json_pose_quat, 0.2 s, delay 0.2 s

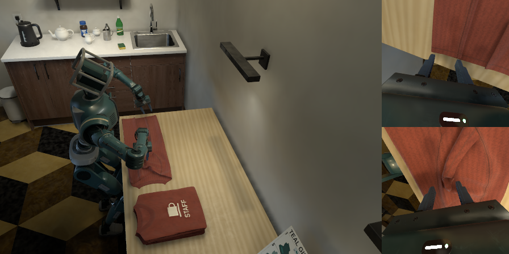R 277 -201 67, -7 -1 -100, 100 0 -7, 50. L 374 305 69, 31 -1 -95, -95 1 -31, 50. Base. Camera 213 -1446 1318, 22 75 -62, 97 -24 5
{"right": {"position": [0.277, -0.201, 0.067], "rotation": [0.021, -0.708, -0.706, 0.027], "gripper": 0.050}, "left": {"position": [0.374, 0.305, 0.069], "rotation": [0.111, -0.694, 0.702, -0.114], "gripper": 0.050}, "base": [0.000, 0.000, 0.000]}

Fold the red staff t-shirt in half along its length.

{"right": {"position": [0.282, -0.200, 0.067], "rotation": [0.027, -0.678, -0.734, 0.025]}, "left": {"position": [0.374, 0.304, 0.072], "rotation": [0.101, -0.720, 0.678, -0.110]}}
